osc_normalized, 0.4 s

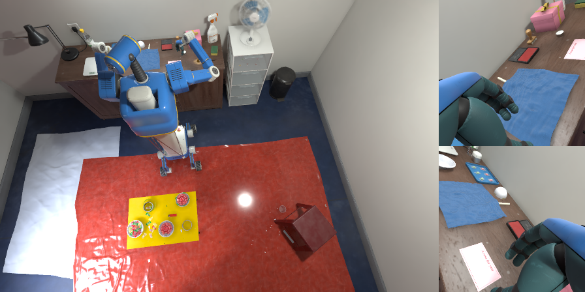R 539 -236 540, -10 18 -98, 87 50 0, 44, tips 15 17 124, 21 76 125, 4 76 125. L 541 244 539, -10 -18 -98, -87 50 0, 43, tips 15 -18 124, 21 -76 125, 4 -76 125. Base. Camera -853 -348 1821, 35 -6 -94, -16 -99 0

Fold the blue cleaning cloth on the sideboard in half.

[0.001, 0.017, 0.004, -0.005, 0.000, 0.000, 0.08, 0.000, 0.000, 0.000, 0.000, 0.000, 0.000, 0.000, 0.000, 0.000, 0.000, 0.017, -0.005, -0.005, 0.000, 0.000, 0.09, 0.000, 0.000, 0.000, 0.000, 0.000, 0.000, 0.000, 0.000, 0.000, 0.126, 0.523, 0.009]
